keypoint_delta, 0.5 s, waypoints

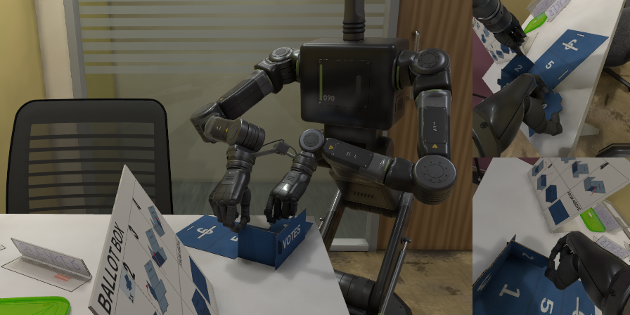R 5 419 877, 13 99 -8, -51 0 -86, 0, tips 18 38 105, 20 51 105, 6 45 63, -10 43 56, -22 42 51. L 113 472 1049, -6 100 -1, 66 5 75, 29, tips 17 -16 108, 16 -76 108, 6 -44 74, -10 -40 66, -22 -39 60. Base. Camera 483, 0 27 96, 100 0 0

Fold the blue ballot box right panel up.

R501506500501500502501500502t502513494i503486489m500499501r500500500l501499501 L492460484492501490498498497t498496498i500500500m500500500r500500500l500500500 B500500500
